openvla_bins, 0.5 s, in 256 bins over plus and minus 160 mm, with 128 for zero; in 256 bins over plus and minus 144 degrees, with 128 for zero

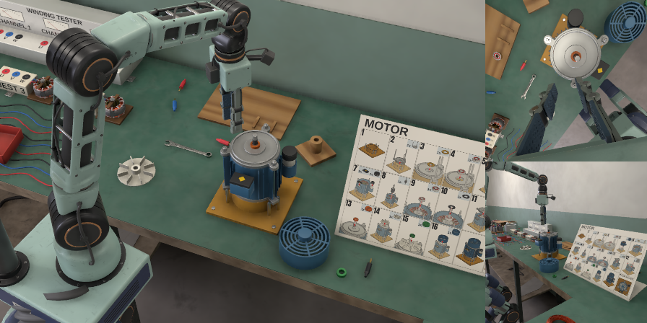R -24 -99 1604, 1 69 73, 38 67 -64, 38. Camera 1358, -2 -69 -73

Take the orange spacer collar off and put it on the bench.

164 158 145 128 128 128 71
